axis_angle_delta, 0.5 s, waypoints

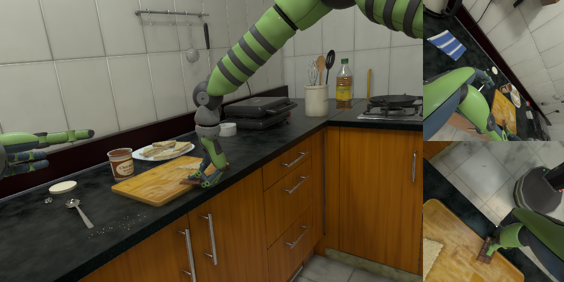R 772 -281 27, 68 15 -72, -70 -15 -69, 2, tips 16 29 146, 15 56 143, 6 35 78. L 714 83 234, 21 -96 -19, -90 -26 35, 118, tips 15 27 141, 23 -110 144, 6 -110 144. Camera 181 297 354, 64 -72 -26, -76 -64 -10

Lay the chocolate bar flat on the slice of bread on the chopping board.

right position: 0.2 0.0 1.9; rotation: 0.19 -0.98 0.00 10.9; gripper: 0.1; thumb: -0.2 0.4 0.0; index: 0.0 -0.5 0.0; middle: 0.1 0.0 -0.4
left position: 0.0 0.0 0.0; rotation: -0.21 -0.91 0.35 0.1
